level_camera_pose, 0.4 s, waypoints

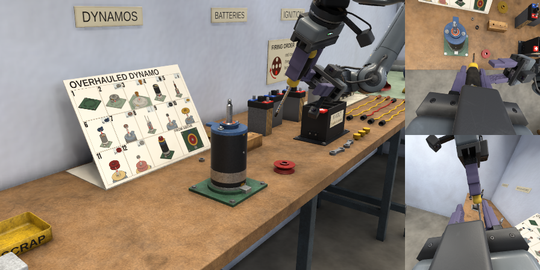R 245 152 884, -60 -15 -78, -64 -50 59, 44. L 206 120 834, -23 87 44, 75 -13 64, 30. Base. Camera 427, 0 30 95, 100 1 0
R561538471440485422436450559044 L552530459477587544575487564030 B500500500

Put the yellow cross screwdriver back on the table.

R561538471439485422437450559044 L554530457474586544572487568000
